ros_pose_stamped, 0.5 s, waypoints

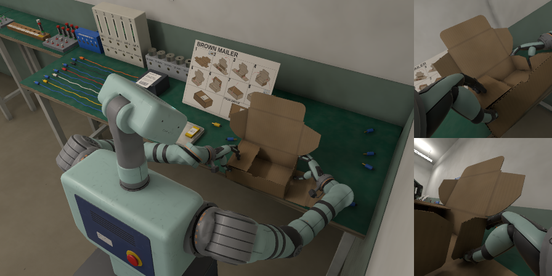R 595 -219 33, 11 79 -60, 74 34 58, 67, tips 17 4 106, 17 83 106, 3 85 105. L 462 -19 78, 25 -36 -90, -95 7 -29, 45, tips 14 -13 104, 18 -66 105, 4 -75 101. Base. Camera -280 -434 1037, 59 42 -70, 54 -84 -5
right_pose: {position: {x: 0.5945, y: -0.2193, z: 0.0330}, orientation: {x: -0.388, y: -0.807, z: -0.424, w: 0.137}}
right_gripper: {position: 0.0671}
right_thumb: {thumb_x: 0.0169, thumb_y: 0.0042, thumb_z: 0.1057}
right_index: {index_x: 0.0170, index_y: 0.0830, index_z: 0.1060}
right_middle: {middle_x: 0.0032, middle_y: 0.0849, middle_z: 0.1051}
left_pose: {position: {x: 0.4624, y: -0.0191, z: 0.0776}, orientation: {x: 0.643, y: -0.731, z: 0.224, w: 0.028}}
left_gripper: {position: 0.0453}
left_thumb: {thumb_x: 0.0143, thumb_y: -0.0126, thumb_z: 0.1042}
left_index: {index_x: 0.0177, index_y: -0.0658, index_z: 0.1050}
left_middle: {middle_x: 0.0041, middle_y: -0.0754, middle_z: 0.1009}
base: {forward: 0.0000, left: 0.0000, turn_left: 0.000}

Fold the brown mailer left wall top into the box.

right_pose: {position: {x: 0.5943, y: -0.2161, z: 0.0258}, orientation: {x: -0.379, y: -0.813, z: -0.424, w: 0.128}}
right_gripper: {position: 0.0673}
right_thumb: {thumb_x: -0.0038, thumb_y: 0.0006, thumb_z: 0.1018}
right_index: {index_x: 0.0232, index_y: 0.0754, index_z: 0.1080}
right_middle: {middle_x: 0.0031, middle_y: 0.0847, middle_z: 0.1051}
left_pose: {position: {x: 0.4648, y: -0.0195, z: 0.0695}, orientation: {x: 0.647, y: -0.726, z: 0.232, w: 0.037}}
left_gripper: {position: 0.0309}
left_thumb: {thumb_x: 0.0132, thumb_y: -0.0194, thumb_z: 0.1034}
left_index: {index_x: 0.0178, index_y: -0.0645, index_z: 0.1052}
left_middle: {middle_x: 0.0040, middle_y: -0.0664, middle_z: 0.1049}
base: {forward: 0.0001, left: 0.0000, turn_left: 0.000}
